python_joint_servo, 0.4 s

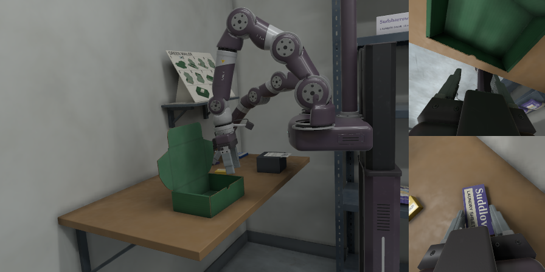R joints 31 77 23 34 55 54 -118, 602 -348 21, 42 52 -74, 77 -64 -1, 58. L joints 2 27 16 123 -1 23 -1, 331 198 136, -16 0 -99, 0 -100 0, 70. Torso joints 756. Base. Camera 38 1282 433, 33 -93 -16, -94 -32 -8
right.servo_j([0.550, 1.348, 0.396, 0.595, 0.952, 0.949, -2.056])
right.gripper.move(0.058)
left.servo_j([0.030, 0.480, 0.274, 2.149, -0.016, 0.401, -0.014])
left.gripper.move(0.070)
torso.move(0.756)
base.move(0.000, 0.000, 0.000)

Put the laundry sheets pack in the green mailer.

right.servo_j([0.550, 1.352, 0.392, 0.593, 0.949, 0.953, -2.051])
right.gripper.move(0.047)
left.servo_j([0.030, 0.480, 0.274, 2.148, -0.019, 0.402, -0.011])
